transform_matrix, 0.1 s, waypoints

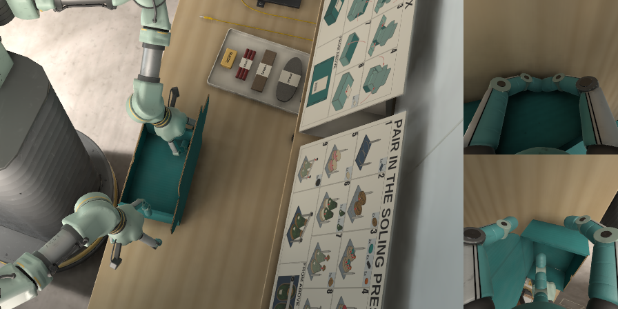R 539 -125 131, 29 18 -94, -91 35 -22, 74, tips 0 -45 146, 40 23 147, -39 23 147. L 531 190 5, 41 14 -90, 70 59 41, 4, tips 0 8 133, 3 -1 134, -17 -8 128. Base. Camera 804 -391 1593, -8 34 -94, 94 33 4
right matrix: -0.293 -0.910 0.293 0.539 -0.918 0.353 0.180 -0.125 -0.268 -0.216 -0.939 0.131; gripper: 0.074; thumb: 0.000 -0.045 0.146; index: 0.040 0.023 0.147; middle: -0.039 0.023 0.147
left matrix: -0.590 0.698 0.406 0.531 0.795 0.589 0.143 0.190 -0.139 0.407 -0.903 0.005; gripper: 0.004; thumb: 0.000 0.008 0.133; index: 0.003 -0.001 0.134; middle: -0.017 -0.008 0.128
base: 0.000 0.000 0.000

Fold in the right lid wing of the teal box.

right matrix: -0.238 -0.947 0.217 0.568 -0.910 0.296 0.291 -0.140 -0.340 -0.128 -0.932 0.150; thumb: 0.000 -0.046 0.146; index: 0.040 0.023 0.146; middle: -0.040 0.023 0.147
left matrix: -0.588 0.695 0.415 0.531 0.795 0.590 0.140 0.190 -0.147 0.412 -0.899 -0.002; gripper: 0.008; thumb: 0.000 -0.009 0.120; index: -0.020 0.012 0.111; middle: -0.003 -0.002 0.120
base: 0.000 0.000 0.001
